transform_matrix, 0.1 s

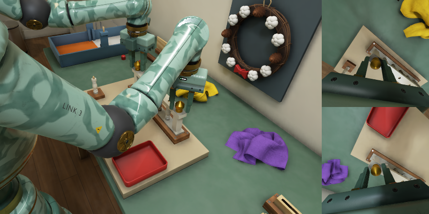R 483 -168 144, 0 1 -100, -54 84 1, 36. L 535 89 142, 1 0 -100, 26 -97 0, 35. Base. Camera 73 -492 561, 55 54 -63, 73 -68 5
right matrix: -0.839 -0.544 -0.004 0.483 -0.544 0.839 0.008 -0.168 -0.002 0.009 -1.000 0.144; gripper: 0.036
left matrix: 0.967 0.256 0.009 0.535 0.256 -0.967 0.003 0.089 0.009 -0.001 -1.000 0.142; gripper: 0.035
base: 0.000 0.000 0.000

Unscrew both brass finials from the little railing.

right matrix: -0.998 -0.061 -0.003 0.483 -0.061 0.998 0.001 -0.166 0.003 0.001 -1.000 0.143
left matrix: 0.965 -0.262 0.009 0.535 -0.262 -0.965 -0.001 0.090 0.009 -0.001 -1.000 0.143
